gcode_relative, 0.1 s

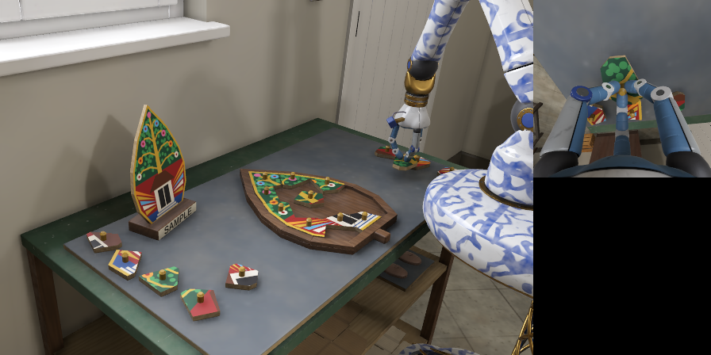R 394 -170 77, -1 0 -100, 76 -65 -1, 8, tips 0 -12 146, 11 6 146, -10 6 146. Base. Camera -149 1094 653, 56 -69 -45, -75 -65 6

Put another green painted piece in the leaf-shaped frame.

G91 G1 X1.8 Y4.3 Z1.8 A0.0 B0.0 C0.5 S0.0
